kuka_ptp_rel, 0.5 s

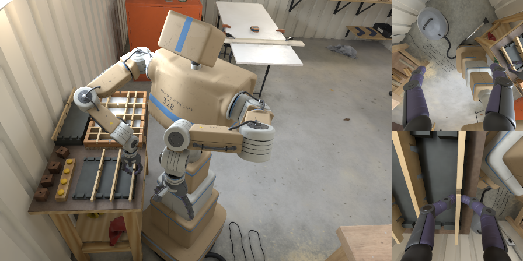R joints 74 16 -115 108 -66 -24 52, 261 -155 43, 0 0 -100, -63 78 0, 7, tips 0 -10 147, 0 13 147. L joints 118 24 -106 96 -83 25 -110, 404 212 335, 0 0 -100, 0 -100 0, 126, tips 0 75 146, 0 -74 147. Torso joints 627. Base. Camera 779 495 1137, -62 -37 -69, -58 81 8

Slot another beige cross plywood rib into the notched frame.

R: PTP_REL {A1 1.25, A2 0.17, A3 0.73, A4 1.92, A5 -1.42, A6 0.71, A7 1.83}
R: GRIP(0.0)
R: SET_thumb({thumb_x 0.0, thumb_y 28.9, thumb_z -20.9})
R: SET_index({index_x 0.0, index_y -41.3, index_z -31.9})
